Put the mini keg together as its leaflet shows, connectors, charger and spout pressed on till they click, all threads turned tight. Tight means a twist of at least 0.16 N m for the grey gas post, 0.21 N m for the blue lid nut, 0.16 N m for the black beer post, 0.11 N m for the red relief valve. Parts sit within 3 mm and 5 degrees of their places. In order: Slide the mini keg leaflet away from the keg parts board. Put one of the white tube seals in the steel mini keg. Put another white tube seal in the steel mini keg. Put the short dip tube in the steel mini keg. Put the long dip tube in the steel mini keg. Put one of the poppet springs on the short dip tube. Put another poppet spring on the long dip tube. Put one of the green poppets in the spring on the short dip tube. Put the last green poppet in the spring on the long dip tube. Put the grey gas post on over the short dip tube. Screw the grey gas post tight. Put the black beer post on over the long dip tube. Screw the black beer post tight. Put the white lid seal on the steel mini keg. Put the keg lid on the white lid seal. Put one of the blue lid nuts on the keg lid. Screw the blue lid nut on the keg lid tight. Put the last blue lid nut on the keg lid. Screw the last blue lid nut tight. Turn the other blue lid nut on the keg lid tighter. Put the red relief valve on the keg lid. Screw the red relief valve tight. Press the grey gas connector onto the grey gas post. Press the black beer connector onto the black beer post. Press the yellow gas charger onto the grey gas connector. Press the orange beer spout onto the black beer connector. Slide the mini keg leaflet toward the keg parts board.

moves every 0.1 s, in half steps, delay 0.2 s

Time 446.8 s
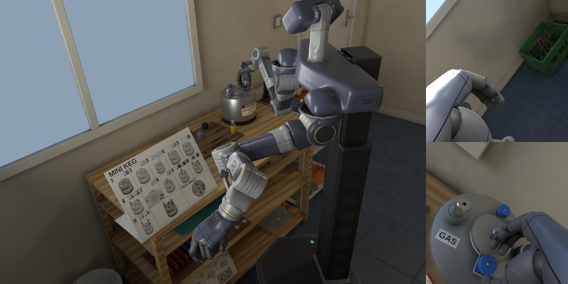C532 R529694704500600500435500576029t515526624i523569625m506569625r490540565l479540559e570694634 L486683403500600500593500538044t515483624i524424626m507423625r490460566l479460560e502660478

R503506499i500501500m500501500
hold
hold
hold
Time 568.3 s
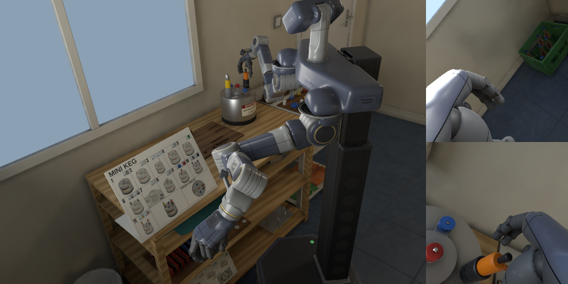C532 R532682727499600504443496582070t514505624i524589625m506589625r490540565l479538558e562680647 L486682403500600500593500538044t515483624i524424626m507423625r490460566l479460560e502660478

R503450499
R503436493
R506434483
R514446451498500499500
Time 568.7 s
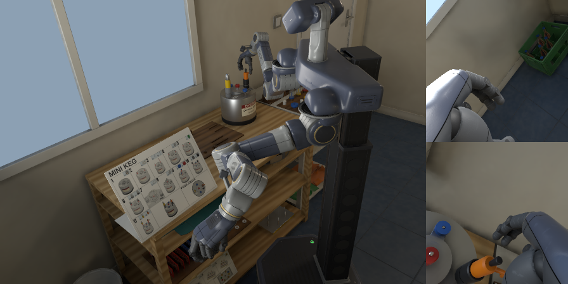C532 R533671726498600505443495582070t514505624i524589625m506589625r490540566l478539559e562675650 L486682403500600500593500538044t515483624i524424626m507423625r490460566l479460560e502660478

R522462418496500498500
R526474404494500499500
R524476410494500499500
R518482431e509508495
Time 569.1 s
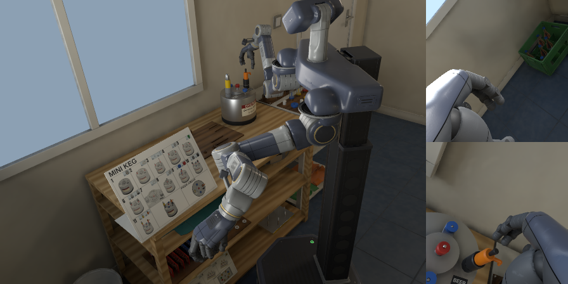C532 R537664709499600502443498582070t514505624i524589625m506590625r490540566l478539559e563677649 L486683403500600500593500538044t515483624i524424626m507423625r490460566l479460560e502660478

R512490455496500498500e525504498
R507494475e530500501
R506496487e525496503
R505498494e514498502
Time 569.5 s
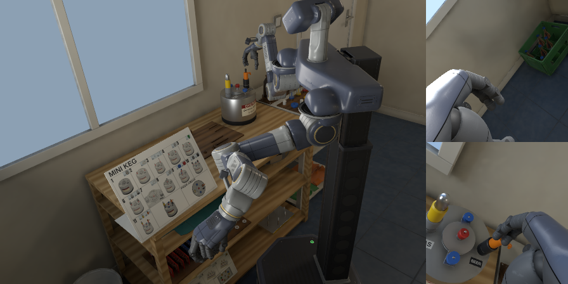C532 R539661701500600501443499582070t514505624i524589625m506590625r490540566l478539559e567678648 L486682403500600500593500538044t515483624i524424626m507423625r490460566l479460560e502660478

hold
hold
R501498498
L502500501i500499500m500499500
L494498517500504500500
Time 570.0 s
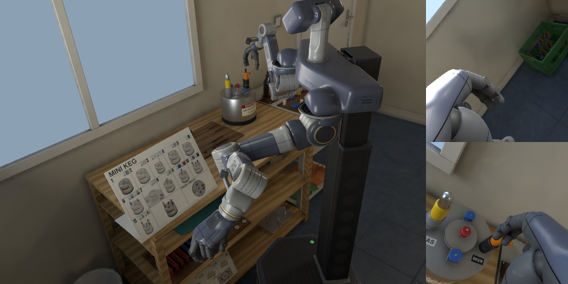C532 R539661700500600500443500582070t514505624i524589625m506590625r490540566l478539559e569678649 L486682403500600500593500538044t515483624i524424626m507423625r490460566l479460560e502660478

L487494538501510498500
L475492563499516497500
L467490586499520497500e508504565
L462488597500522496500e511502573
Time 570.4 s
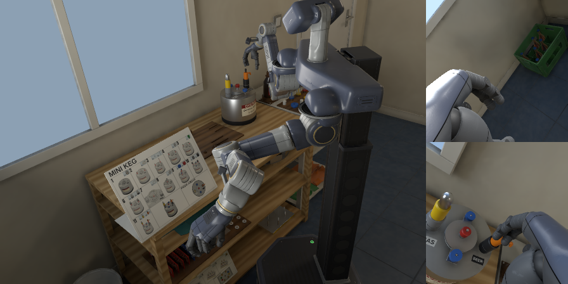C532 R539661700500600501443500582070t514505624i524589625m506590625r490540566l478539559e569678649 L482681414501600499596499529045t515483624i524423626m507423625r490460566l479460560e502661484

L461488599500522496500e514504570
L462490597500524496500e516504567
L462488597500524496500e518502561
L460486596500524496500e521500560
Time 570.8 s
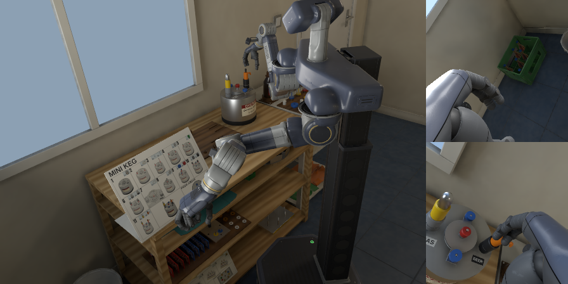C532 R539662700500600500443500582070t514505624i524589625m506590625r490540566l478539559e569678648 L474679433504600498599496514045t515483624i524423626m507423625r490460566l479460560e505662500

L462488597500524496500e522498557
L461488599500524496500e522496552
L461490599500522496500e524498548
L462488597500522496500e522494543
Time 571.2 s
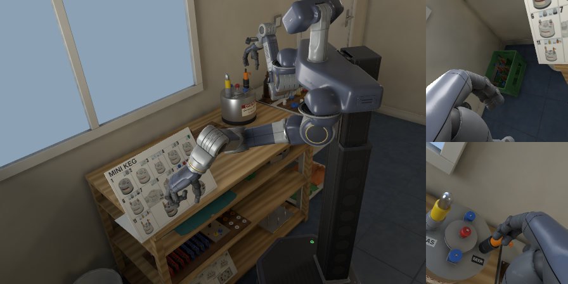C532 R539662700500600500443500582070t514505624i524589625m506590625r490540566l478539559e569678648 L464676458508600496599492494045t515483624i524423626m507423625r490460566l479460560e510662512

L462488597500524496500e520492538
L462488597502524496500e517486534
L462488597502522496500e514482531
L461488599500522496500e512484526
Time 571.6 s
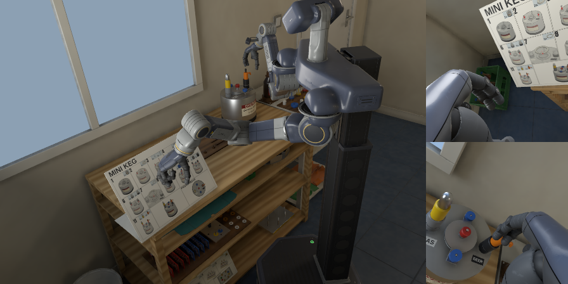C532 R539661700500600500443500582070t514505624i524589625m506590625r490540566l478539559e569678648 L455674480511599494596488477045t515483624i524423626m507423625r490460566l479460560e514660521

L461488599499524497500e510480522
L460486596501524498500
L462488597502524496500
L462488597500522496500
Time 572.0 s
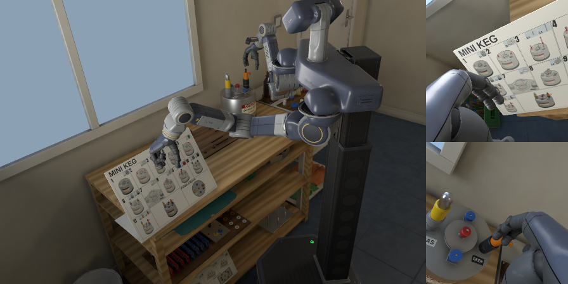C532 R539661700500600500443500582070t514505624i524589625m506590625r490540566l478539559e569678648 L447672499513599491591485462045t515483624i524423626m507423625r490460566l479460560e516656526

L462486597499522497500
L462488597501524498500e492458503
L462488597502524496500
L465490592502522496500
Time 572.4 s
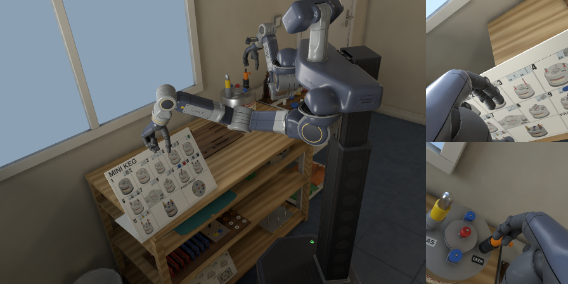C532 R539661700500600500443500582070t514505624i524589625m506590625r490540566l478539559e569678648 L438669521515598488582481446045t515483624i524423626m507423625r490460566l479460560e515648527

L468496580501518498500
L478508552500512500500
L491518524502506501500
L497518505502502501500
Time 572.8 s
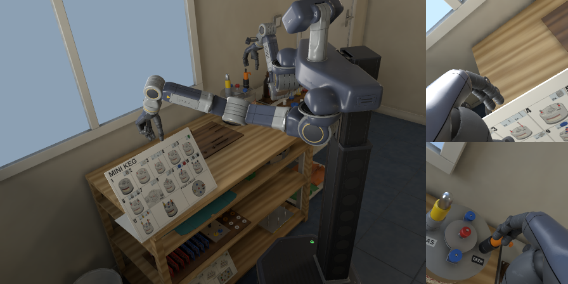C532 R539662700500600500443500582070t514505624i524589625m506590625r490540566l478539559e569678648 L430670539516598485573478435045t515483624i524423626m507422625r490460566l479460560e511640523

L501512498
L502504496
hold
hold
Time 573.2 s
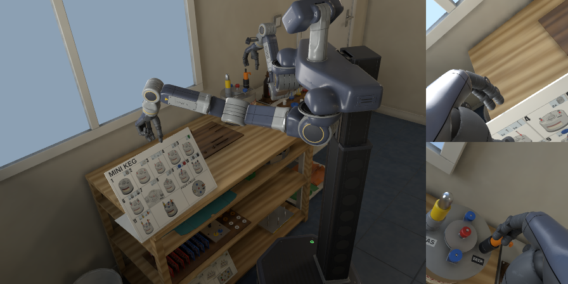C532 R539661700500600500443500582070t514505624i524589625m506590625r490540566l478539559e569678648 L430672539516598486573479435045t515483624i524423626m507422625r490460566l479460560e511641523

hold
hold
L504500495
hold
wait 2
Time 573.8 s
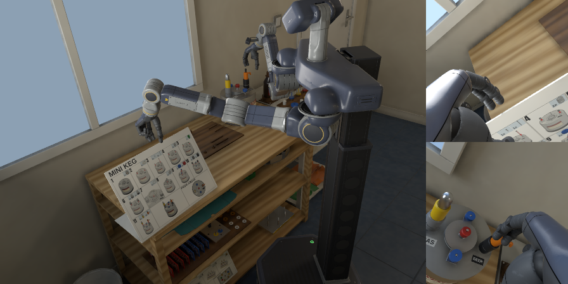C532 R539661700500600500443500582070t514505624i524589625m506590625r490540566l478539559e569678648 L430672539516598486573479435045t515483624i524423626m507422625r490460566l479460560e511641523

L501514498
L499530497
L501542498
L501544498501500503500
L503536499
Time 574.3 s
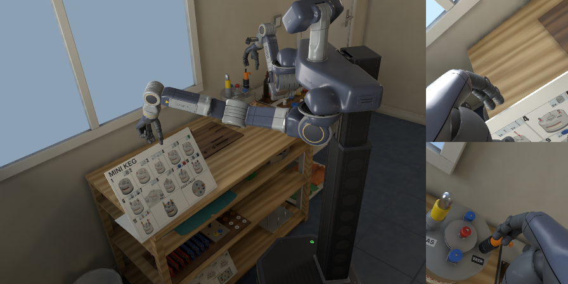C532 R539661700500600500443500582070t514505624i524589625m506590625r490540566l478539559e569678648 L429678539516598486573479435045t515483624i524423626m507422625r490460566l479460560e512645523

L503524497
L503512497
L503506497
L503502499
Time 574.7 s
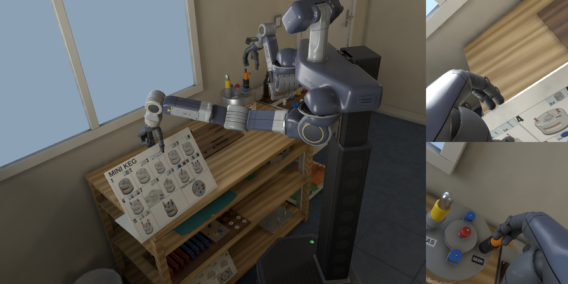C532 R539661700500600500443500582070t514505624i524589625m506590625r490540566l478539559e569678648 L429684539515598486573480435045t515483624i524423626m507422625r490460566l479460560e513649523

hold
hold
hold
Lt500495500i500505500m500505500
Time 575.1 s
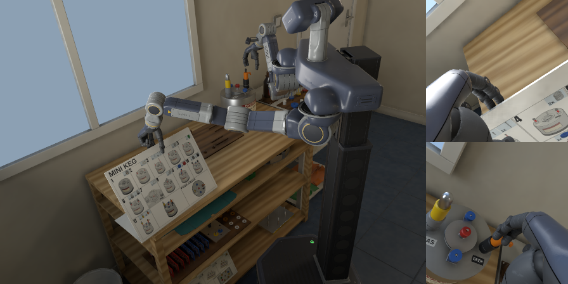C532 R539661700500600500443500582070t514505624i524589625m506590625r490540566l478539559e569678648 L429685539515598486573480435045t515483624i524423626m507423625r490460566l479460560e513649523

hold
Li500506500m500505500
Lt500496500i500506500m500505500
Li500506500m500505500
Lt500497500i500506500m500505500
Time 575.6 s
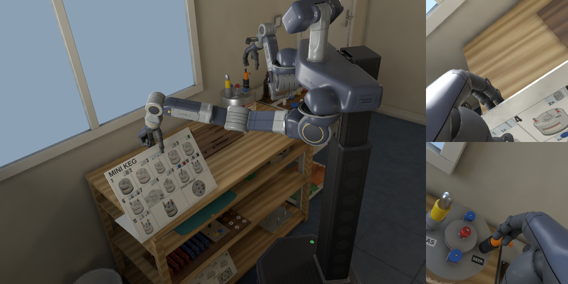C532 R539661700500600500443500582070t514505624i524589625m506590625r490540566l478539559e569678648 L429684539515598486573480435034t515478624i524430626m507429625r490460566l479460560e513649523

Lt500497500i500506500m500505500
Lt500496500i500506500m500505500
Lt500496500i500506500m500506500
Lt500496500i500506500m500506500
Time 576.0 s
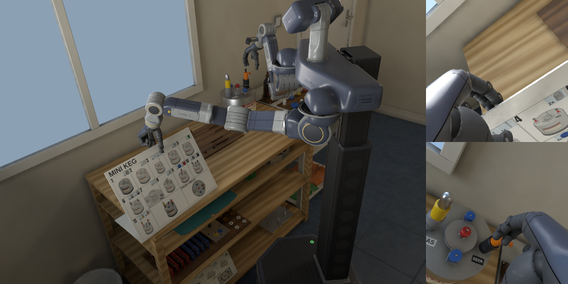C532 R539661700500600500443500582070t514505624i524589625m506590625r490540566l478539559e569678648 L429684539515598486573480435021t515474624i524438626m507436626r490460566l479460560e513649523

Lt500496500i500506500m500506500
Lt500496500i500506500m500506500
Lt500496500i500506500m500506500
Lt500496500i499501499m500506499
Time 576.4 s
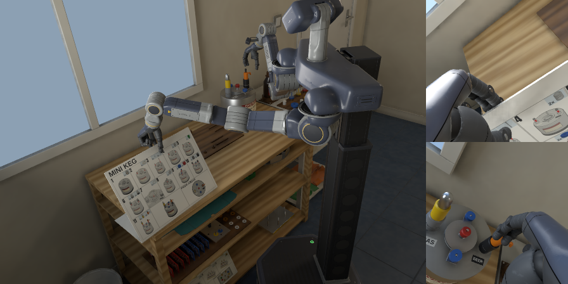C532 R539661700500600500443500582070t514505624i524589625m506590625r490540566l478539559e569678648 L429684539515598486573480435011t515470624i524444626m507443626r490460566l479460560e513649523

Lt500495500i499500499m500505499
Lt499495500m500501499
Lt499495500
Lt500495500
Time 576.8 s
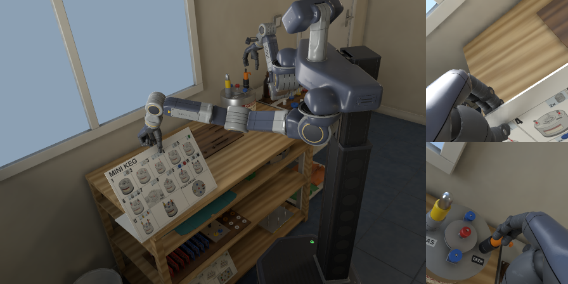C532 R539661700500600500443500582070t514505624i524589625m506590625r490540566l478539559e569678648 L429685539515598486573480435002t515464624i523446625m507447625r490460566l479460560e513649523

Lt500495500
Lt501486495i499507497m499508496r500500499l500500499
Lt503473486i497515493m498516491r500500497l500500497
Lt505463477i495521490m498521487
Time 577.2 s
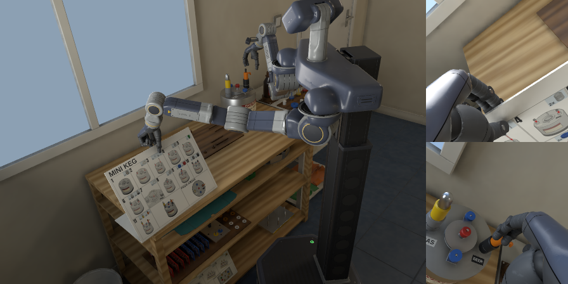C532 R539661700500600500443500582070t514505624i524589625m506590625r490540566l478539559e569678648 L429685539515598486573480435000t515460624i524446625m507446625r490460566l479460559e513649523

Lt505464478r500500497l501500497
Lm497521488r500500497l501499498
L503498497500500500500t505465479l501499498
Lr500500497l500500498
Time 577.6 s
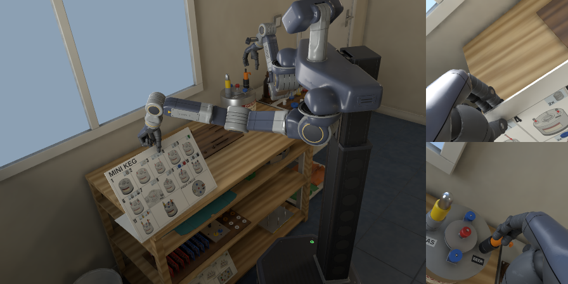C532 R539661700500600500443500582070t514505624i524589625m506590625r490540566l478539559e569678648 L429685539515598486573480435000t515459623i525447625m506447625r490460562l479460556e513649523

hold
L511496505m497520487r500499497l500500498
L526496521
L544496538e533512539
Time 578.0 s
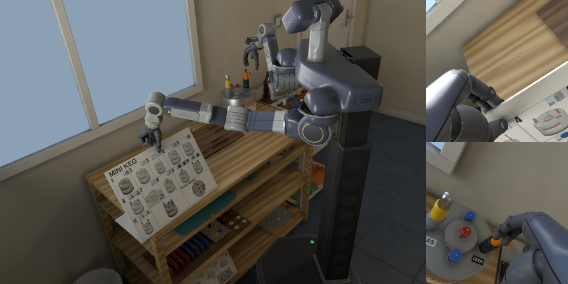C532 R539661700500600500443500582070t514505624i524589625m506590625r490540566l478539559e569678648 L430685539515598486573479435000t515459623i525447625m507447625r490460559l479460554e513649524

L556496550500502500500t506465479r500499498l500499498e545514547
L563496555e545514545
L563498555
L563498555t506464479r499499499
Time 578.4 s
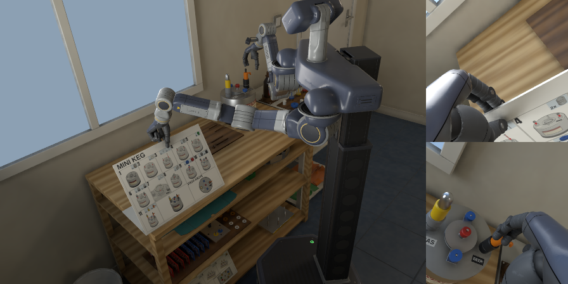C532 R539661700500600500443500582070t514505624i524589625m506590625r490540566l478539559e569678649 L441684550515598486572479434000t515459623i524448625m507447625r490458557l478459551e522653534

L563500555500502500500
L563498555
L563498555
L563496555
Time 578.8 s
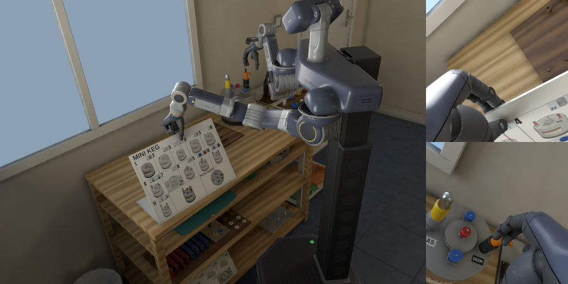C532 R539661700500600500443500582070t514505624i524589625m506590625r490540566l478539559e569678648 L456685564514598486572480433000t515459623i524448625m507447625r490458556l478459551e534658541

L563498555e548504524
L563498555501502498500
L563498555
L563498555
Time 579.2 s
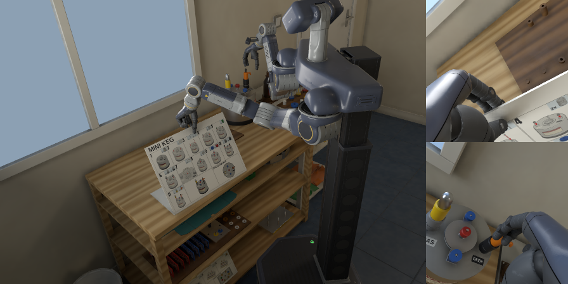C532 R539661700500600500443500582070t514505624i524589625m506590625r490540566l478539559e569678648 L469684577515598486571479433000t515459623i524448625m507447625r490458556l478459551e544659546

L563498555
L563498555500502500500
L563498555
L563498555e541494512
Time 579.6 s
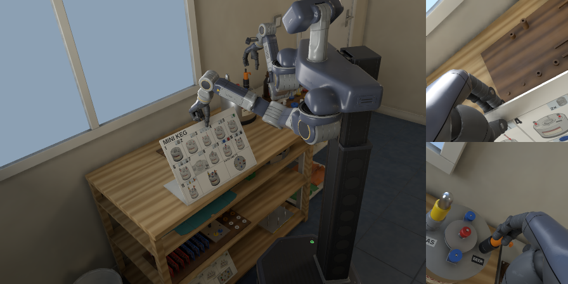C532 R539661700500600500443500582070t514505624i524589625m506590625r490540566l478539559e569678648 L482684590515598485570479432000t515459623i524448625m507447625r490458556l478459551e554661549

L561498554
L552498546502500501500t507464479m497521486r500499500
L538500533
L525500518
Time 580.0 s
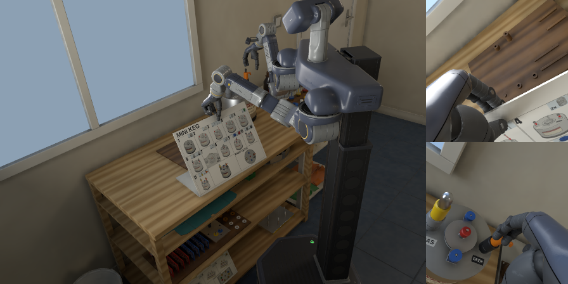C532 R539661700500600500443500582070t514505624i524589625m506590625r490540566l478539559e569678649 L494685601514598485570479432000t515459623i524448625m507447625r490457556l478459551e562660551

L514498508
L507498503500502500500
hold
hold
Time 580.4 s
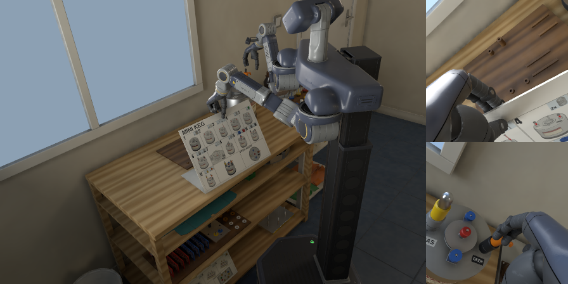C532 R539661700500600500443500582070t514505624i524589625m506590625r490540566l478539559e569678649 L496685604514598485570479431000t515459623i524448625m507447625r490457556l478459551e563660551

hold
Lt504481492i497510496m498511494
Lt500501500i500501500m500501500
Lt500501500i500499500m501499500
Lt500502500i500497500m501497500
Lt500502499i500496499m500496499
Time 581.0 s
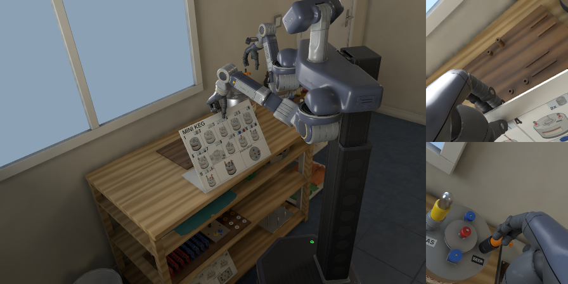C532 R539661700500600500443500582070t514505624i524589625m506590625r490540566l478539559e569678649 L496685604514598485570479431000t515461624i525448625m506446626r490457556l478459551e563660551

Lt500507500i500492500m500491499r500501502l500501501
Lt500516500i500484500m500485499r500500504l501503503
Lt500518501i500481501m500482500r500501504l500502505
Li499486501
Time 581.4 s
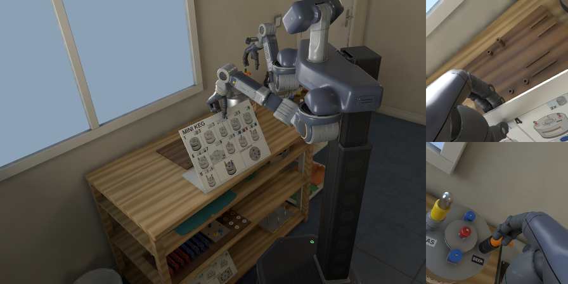C532 R539661700500600500443500582070t514505624i524589625m506590625r490540566l478539559e569678649 L496685603514598485570479431017t515469624i525438625m507436625r490458558l478460552e563660551

Li499493500r500503504l500500502
Lr500502504l501500502
Lr500501505
Lr500500502l501500502
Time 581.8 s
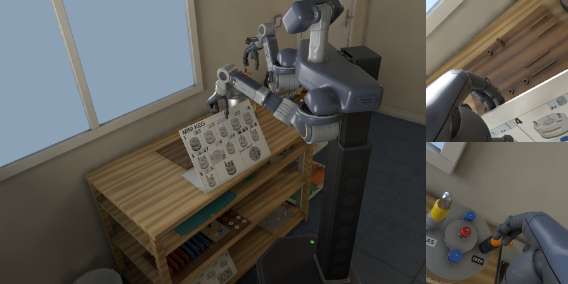C532 R539661700500600500443500582070t514505624i524589625m506590625r490540566l478539559e569678649 L496685604514598485570479431043t514482624i524424625m507423625r490460562l478461556e563660551

Lr500500502l500500502
hold
hold
hold
hold
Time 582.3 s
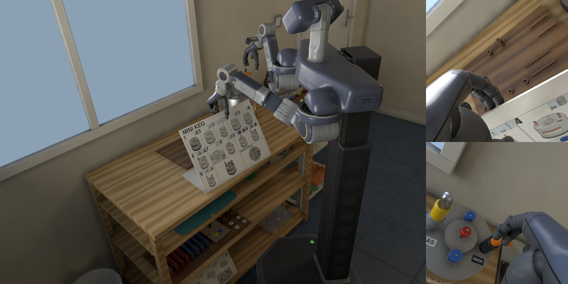C532 R539661700500600500443500582070t514505624i524589625m506590625r490540566l478539559e569678649 L496685604514598485570479431044t514482624i524424625m507423625r490460566l478461559e563660551

L500488500
L495470506
L489450510
L485434513502500501500
L497436497505500504500
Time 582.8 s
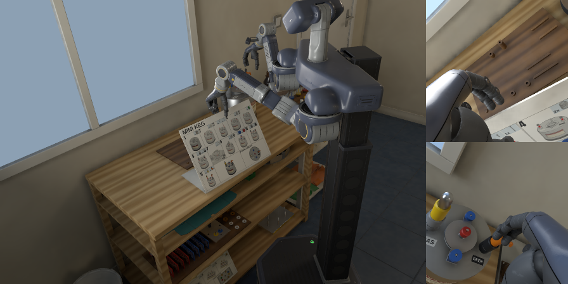C532 R539661700500600500443500582070t514505624i524589625m506590625r490540566l478539559e569678649 L494677606514598485570479431044t514482624i524424625m507423625r490460566l478461559e560656552

L521450463511500509500e538508504
L541468440516500514500e566540500
L548480429515500516500e568552491
L543488436511500514500
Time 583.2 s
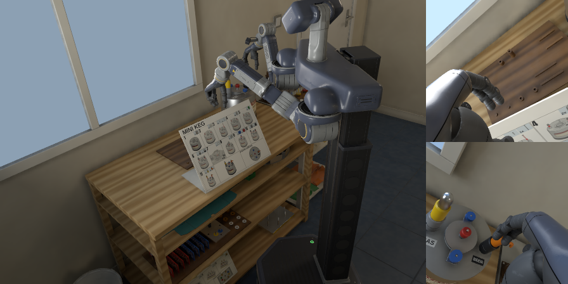C532 R539662700500600500443500582070t514505624i524589625m506590625r490540566l478539559e569678648 L498668598506600494571491430044t514482624i524424625m507423625r490460566l478461559e566656553

L530494454507500510500
L517498473505500504500
L509498484
L507498490500500500500
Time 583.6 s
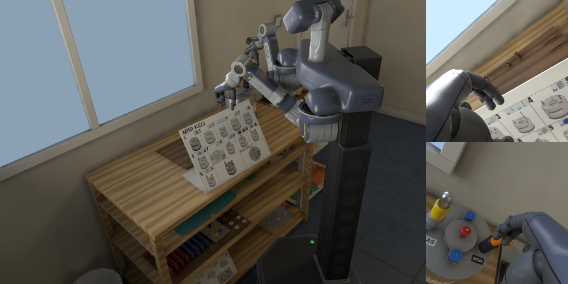C532 R539661700500600500443500582070t514505624i524589625m506590625r490540566l478539559e569678648 L503666590500600500571500430044t514482624i524424625m507423625r490460566l478461559e575664551

hold
hold
hold
hold
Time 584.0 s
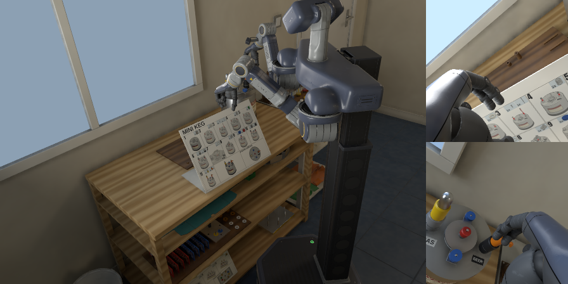C532 R539661700500600500443500582070t514505624i524589625m506590625r490540566l478539559e569678648 L504666589500600500571500430044t514482624i524424625m507423625r490460566l478461559e575665550

hold
hold
hold
hold
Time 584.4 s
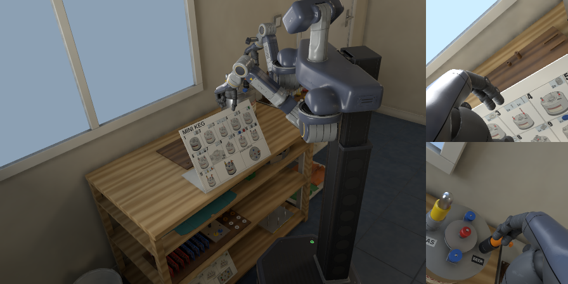C532 R539661700500600500443500582070t514505624i524589625m506590625r490540566l478539559e569678648 L504666589500600500571500430044t514482624i524424625m507423625r490460566l478461559e575665550

hold
hold
hold
hold
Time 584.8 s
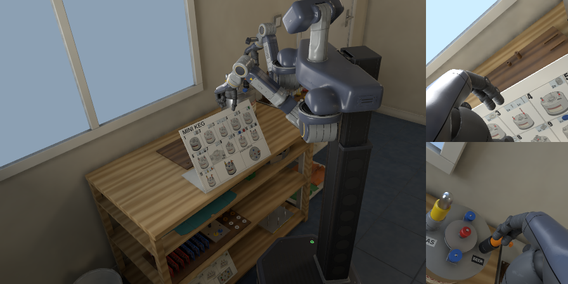C532 R539661700500600500443500582070t514505624i524589625m506590625r490540566l478539559e569678648 L504666589500600500571500430044t514482624i524424625m507423625r490460566l478461559e575665550

done
